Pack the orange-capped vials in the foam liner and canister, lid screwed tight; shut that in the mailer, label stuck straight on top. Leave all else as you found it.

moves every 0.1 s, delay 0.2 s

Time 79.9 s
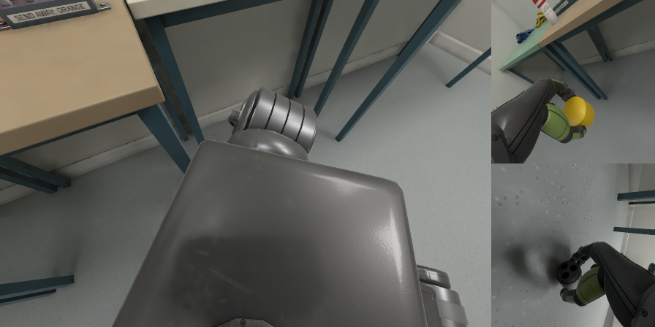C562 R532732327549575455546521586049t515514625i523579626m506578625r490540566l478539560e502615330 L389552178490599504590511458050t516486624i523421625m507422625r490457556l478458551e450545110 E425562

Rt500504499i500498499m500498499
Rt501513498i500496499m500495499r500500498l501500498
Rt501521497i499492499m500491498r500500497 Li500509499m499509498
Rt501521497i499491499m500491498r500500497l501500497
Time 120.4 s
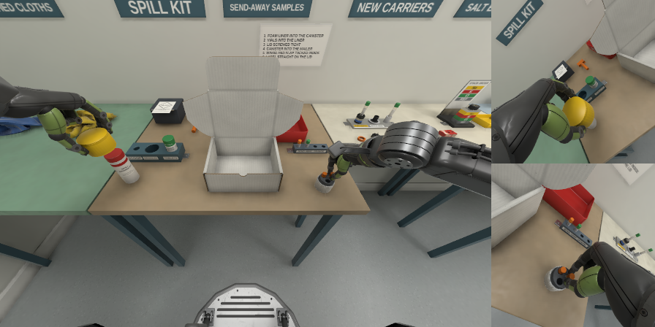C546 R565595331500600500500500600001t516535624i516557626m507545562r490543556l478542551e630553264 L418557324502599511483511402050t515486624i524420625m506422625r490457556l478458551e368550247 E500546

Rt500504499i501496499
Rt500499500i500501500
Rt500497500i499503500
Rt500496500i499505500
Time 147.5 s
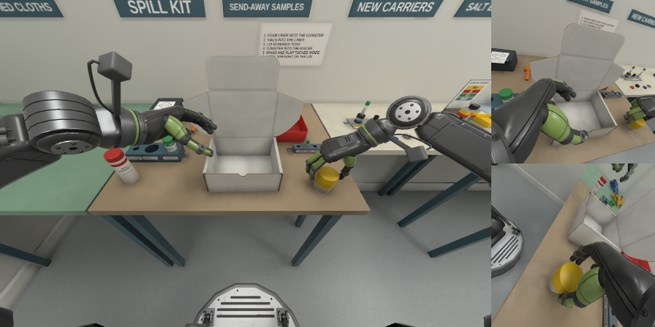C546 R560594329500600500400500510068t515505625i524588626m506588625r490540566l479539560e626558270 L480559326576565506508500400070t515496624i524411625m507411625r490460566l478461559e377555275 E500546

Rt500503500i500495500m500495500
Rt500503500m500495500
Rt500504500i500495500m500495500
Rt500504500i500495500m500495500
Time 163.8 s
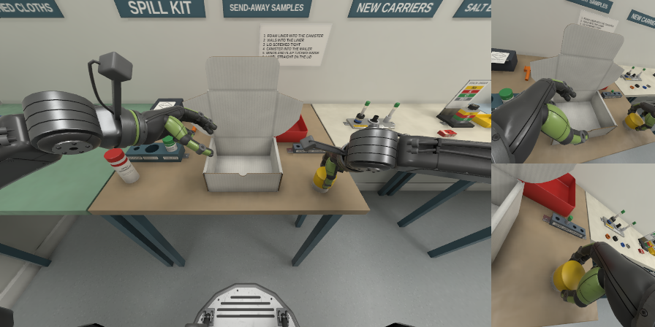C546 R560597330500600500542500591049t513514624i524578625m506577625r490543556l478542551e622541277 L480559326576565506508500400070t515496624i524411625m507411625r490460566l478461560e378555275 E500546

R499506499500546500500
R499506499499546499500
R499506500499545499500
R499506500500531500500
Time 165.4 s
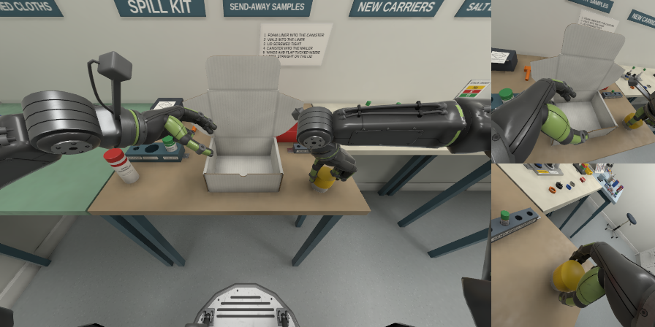C546 R560596329500600500595500530067t515505625i524587626m506586625r490542557l478541552e603533295 L481559326576564506508500400070t515496624i524411625m507411625r490460566l478461559e378555274 E500546

R502499499500450500500r500500502e535507463
R501499499500451500500m500499500r500500502l500500503
R501499499499451500500
R501500499499451500500r500500502l500500502
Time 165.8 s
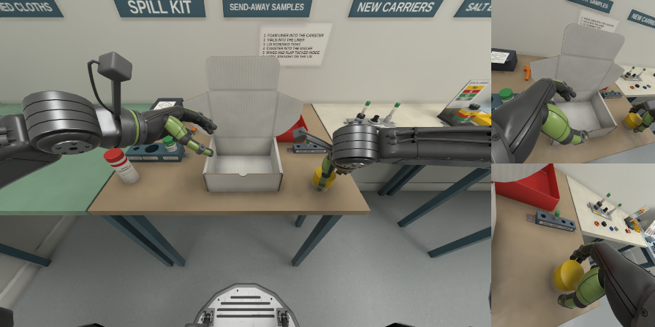C546 R560596329500600500548500587071t515504625i524590626m507590625r490540562l479540557e616533282 L480559326576565506508500400070t515496624i524411625m507411625r490460566l478461559e378555275 E500546

R501499500500453500500r500500502
R501499500500457501500r500500502e514512471
R501499500500460501500r500500502
R501499500500461501500
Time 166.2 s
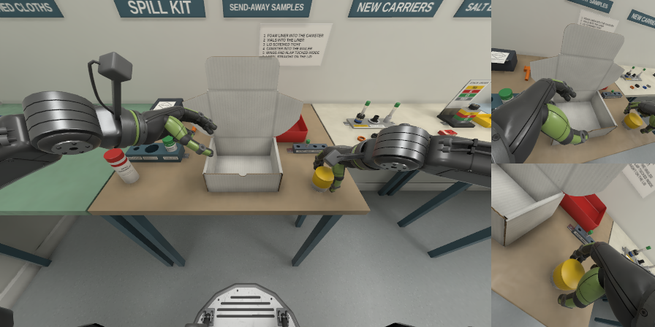C546 R560596329501600499478501598071t515504625i524590626m506589625r490540565l478539559e628541265 L480559326576565506508500400070t515496624i524411625m507411625r490460566l478461560e377555275 E500546

R500499500500461500500
R500500500500462500500
R500500500500462500500
R499499500500459500500
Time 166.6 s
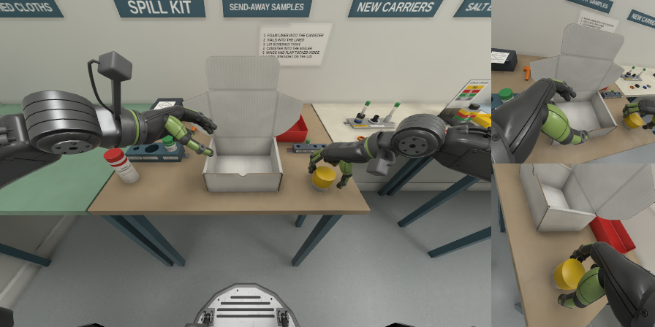C546 R560596329501600500427501568071t515504625i524590626m506589625r490540566l478539559e630544260 L480559326576565506508500400070t515496624i524411625m507411625r490460566l478461559e377555275 E500546

R499499499500454500500
R499499499500460501500
R499499499500479501500
hold
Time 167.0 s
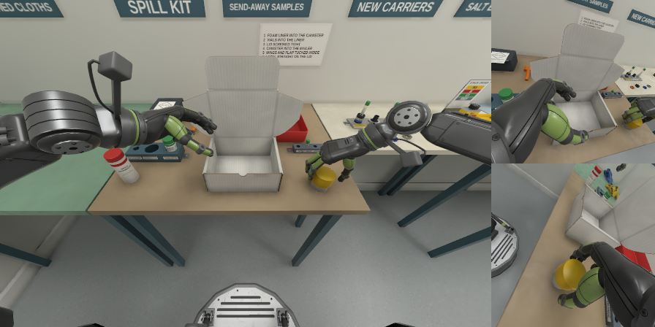C546 R560596329500600500401500512071t515504625i524590626m506589625r490540566l478539559e627544268 L480559326576565506508500400070t515496624i524411625m507411625r490460566l478461559e377555275 E500546

hold
Rt500504500i499496500m500495500
hold
Rt500504500i500496500m500495500
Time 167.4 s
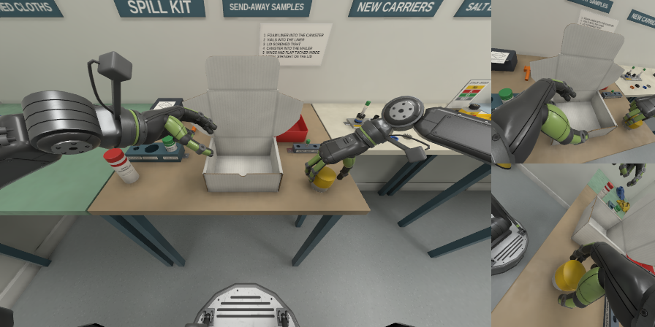C546 R560596329500600500400500501071t515504625i524590626m506589625r490540566l478539559e626545271 L480559326576565506508500400070t515496624i524411625m507411625r490460566l478461560e378555275 E500546

Rt500504500i500496500m500495500
Rt500504500i500496500m500495500
Rt500504500i500496500m500495500
Rt500504500i500495500m500495500
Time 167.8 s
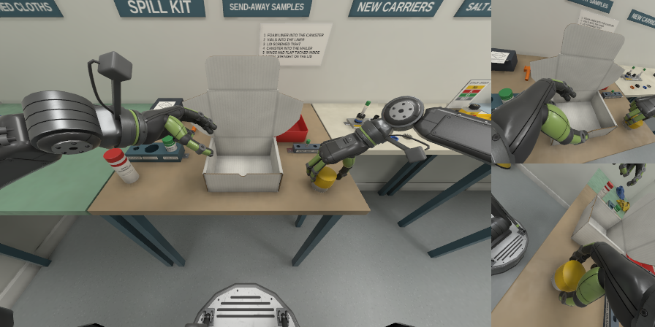C546 R560596329500600500400500501061t515509625i524585626m506583625r490540566l478539559e626545271 L480559326576565506508500400070t515496624i524411625m507411625r490460566l478461559e378555275 E500546

Rt500504500i500495500m500499500
Rt500499500i500495500
Rt500504500i500498500m500497500
Rt501518498i499492499m500490498r500500498l501500498
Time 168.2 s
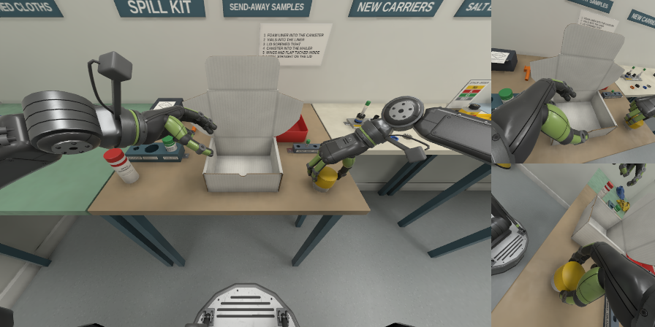C546 R560596329500600500400500501053t515511625i524579626m506580626r490540566l478539559e626545271 L480559326576565506508500400070t515496624i524411625m507411625r490460566l478461559e378555275 E500546

Rt502532493i499486497m500485496r500500497
Rt503537490i498483496m499483494r500500497l501500497
Rt503535491r500500497
Rt503536490i498480496m500480494r500500497l500500498
Rr500500497l500500498
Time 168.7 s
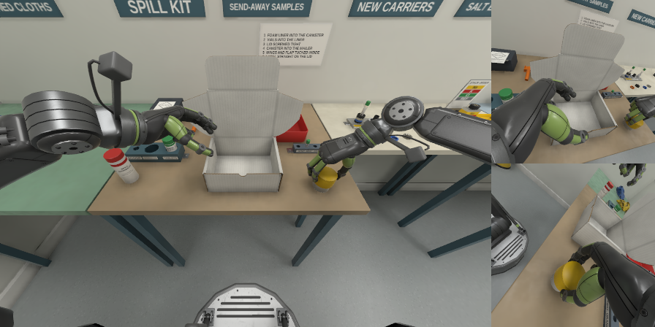C546 R560596329500600500400500501049t515514624i524578625m506578625r490540563l479540557e626545271 L480559326576565506508500400070t515496624i524411625m507411625r490460566l478461559e378555275 E500546

Rr500500497l500500498
R499499499
R499503499t502537490r500501497l500501498
R500508499500501500500
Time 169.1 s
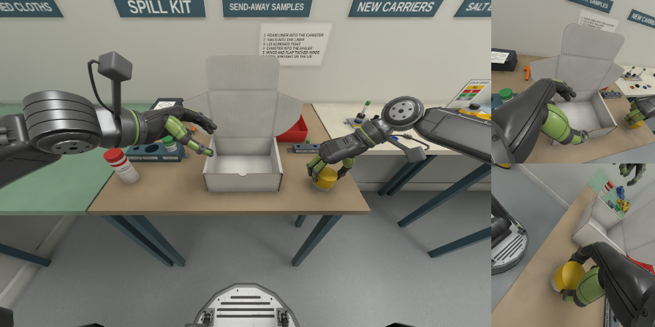C546 R560596329500600500400500501049t515514624i524577625m506578625r490540560l479540555e626545271 L480559326576565506508500400070t515496624i524411625m507411625r490460566l478461559e378555275 E500546

R501510499500516499500
R501509499499535499500i497482496m499482495r500501499l500501498
R502507499499544500500
R502506499500547500500
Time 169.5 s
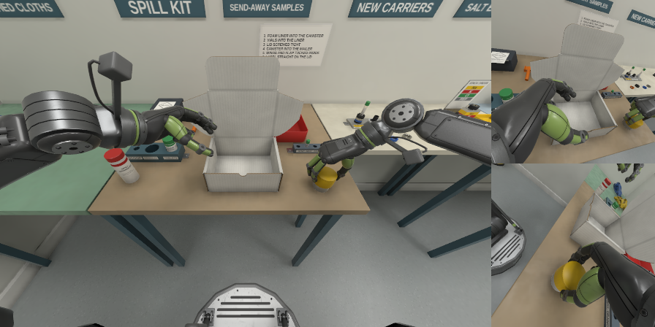C546 R560597330500600501401500511049t515513624i525576625m507577625r490541557l479541553e627545270 L481559326576565506508500400070t515496624i524411625m507411625r490460566l478461559e378555275 E500546

R502507499500547500500t504537490m500481495r499501499
R501507499500547500500
R501507499499547500500
R501506498499548500500
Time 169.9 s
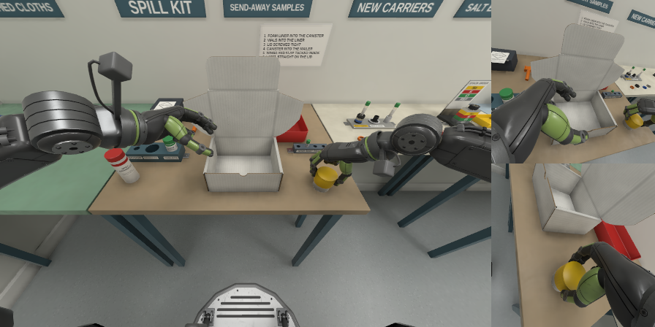C546 R560597330500600500430500572049t514514624i524577625m506578625r490542556l478541551e631546260 L481559326576565506508500400070t515496624i524411625m507411625r490460566l478461560e378555275 E500546

R500506498500548500500
R500507499500548500500
R500507499500548500500
R499506498499547500500
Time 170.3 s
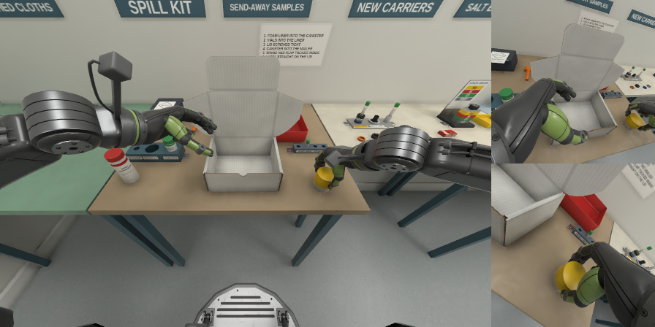C546 R560597330500600500494500600049t514514624i524577625m506578625r490542556l478541551e628543267 L480559326576565506508500400070t515496624i524411625m507411625r490460566l478461559e378555275 E500546

R499506498499547500500
R499507498499548499500
R499506498499543499500
R499506498500525499500
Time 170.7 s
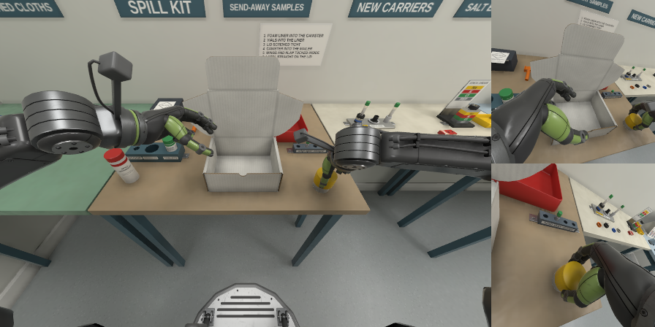C546 R560597330499600500561500579049t513514624i524577625m506578625r490542556l478541551e617540284 L481559326576565506508500400070t515496624i524411625m507411625r490460566l478461560e378555275 E500546

R499506498500508500500
R500506498
hold
Re498497501
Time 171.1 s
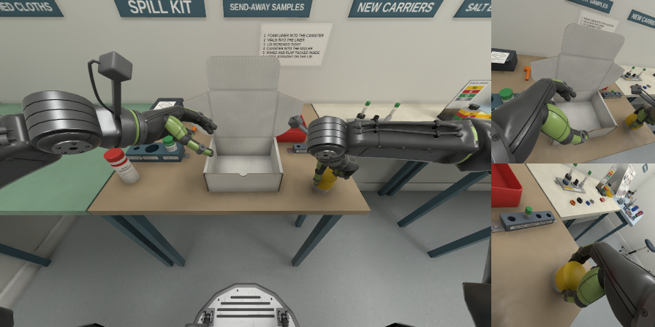C546 R560597330500600501587499549049t513514624i524577625m506578625r490542556l478541551e609541293 L481559326576565506508500400070t515496624i524411625m507411625r490460566l478461560e378555275 E500546

hold
Lt500501500i499498500m499503500
Lt500506500i497493500m498520493
Lt500511500i494488500m498537476
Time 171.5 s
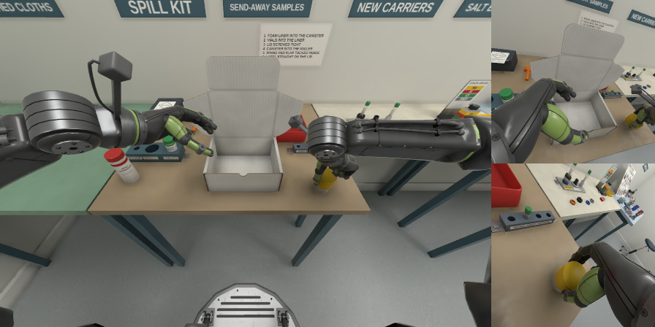C546 R560597330500600501587499549049t513514624i524577625m506578625r490542556l478541551e609540293 L481559326576565506508500400070t515496624i524411625m507411625r490460566l478461560e378555275 E500546

Lt500514499i493487499m500539461
Lt500510498i495491498m502523459
hold
Lm500501490
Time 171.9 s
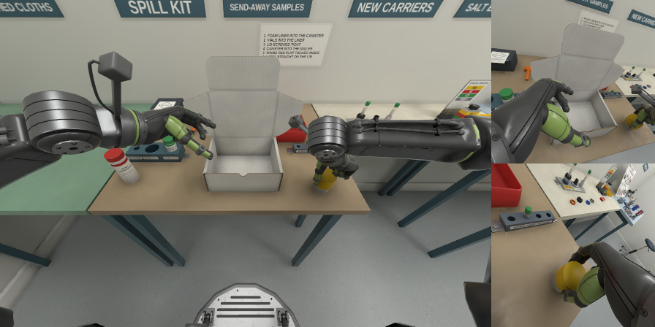C546 R560597330500600501587499549049t513514624i524577625m506578625r490542556l478541551e609540293 L481559326576565506508500400069t515507624i518398625m505448601r490460566l478461560e378555275 E500546

Lt500501500m500501497
R500499500500500500500
R500497499
R500496499500499500500e498492499
